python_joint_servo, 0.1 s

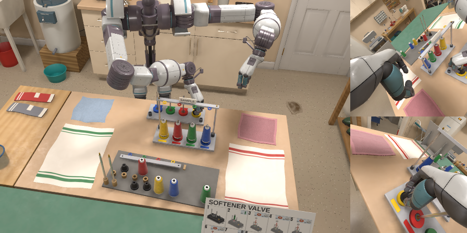R joints 96 -1 -114 121 39 -87 117, 390 243 64, -1 2 -100, 97 25 0, 19, tips 21 36 153, 34 75 155, 9 77 154. L joints 99 92 -78 116 105 -63 -17, 524 454 335, 0 0 -100, -77 64 0, 15, tips 24 -33 134, 26 -82 136, 8 -55 93. Torso joints 550. Base. Camera 1786 -71 1372, -71 9 -69, 12 99 1
right.servo_j([1.684, -0.013, -1.984, 2.103, 0.677, -1.514, 2.048])
right.gripper.move(0.019)
right.move_thumb(0.021, 0.036, 0.153)
right.move_index(0.034, 0.075, 0.155)
right.move_middle(0.009, 0.077, 0.154)
left.servo_j([1.724, 1.610, -1.363, 2.028, 1.827, -1.099, -0.302])
left.gripper.move(0.015)
left.move_thumb(0.024, -0.033, 0.134)
left.move_index(0.026, -0.082, 0.136)
left.move_middle(0.008, -0.055, 0.093)
torso.move(0.550)
base.move(0.000, 0.000, 0.000)

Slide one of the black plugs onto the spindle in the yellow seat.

right.servo_j([1.683, -0.014, -1.984, 2.102, 0.677, -1.514, 2.048])
right.gripper.move(0.036)
right.move_thumb(0.021, 0.028, 0.153)
right.move_index(0.034, 0.086, 0.155)
right.move_middle(0.009, 0.085, 0.154)
left.move_thumb(0.024, -0.033, 0.133)
left.move_index(0.025, -0.082, 0.135)
